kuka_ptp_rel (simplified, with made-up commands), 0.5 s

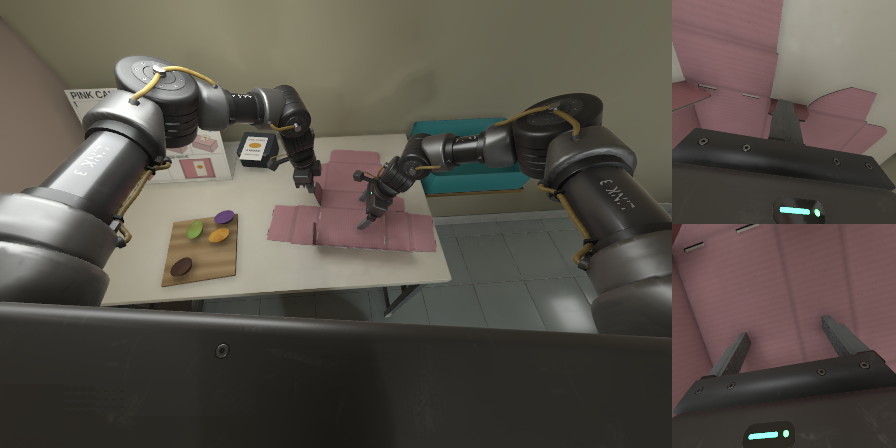R joints 83 14 -125 79 -31 6 72, 546 -60 17, 2 38 -93, 100 -6 0, 100. L joints 87 9 -118 68 -57 10 61, 593 107 69, 0 -10 -99, 100 -2 1, 0. Torso joints 823. Base. Head 3 60. Camera 113 4 682, 50 2 -87, 5 -100 0

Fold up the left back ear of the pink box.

R: PTP_REL {A1 0.07, A2 -0.13, A3 0.09, A4 0.13, A5 -0.13, A6 -0.15, A7 0.18}
R: GRIP(100.0)
L: PTP_REL {A1 -5.45, A2 -4.79, A3 1.35, A4 -7.84, A5 4.26, A6 0.93, A7 -1.49}
